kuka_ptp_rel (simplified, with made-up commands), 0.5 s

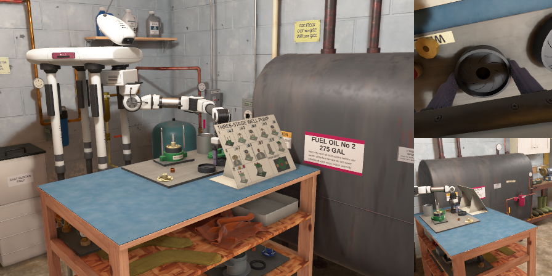R joints -23 87 92 85 93 88 150, 786 -191 32, 0 0 -100, -53 -85 0, 83. Torso joints 674. Base. Camera 1122 -1962 542, -22 95 -21, 97 22 -1

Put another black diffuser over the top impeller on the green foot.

PTP_REL {A1 -2.97, A2 4.83, A3 -4.26, A4 8.29, A5 -4.63, A6 4.35, A7 -9.13}
GRIP(79.5)
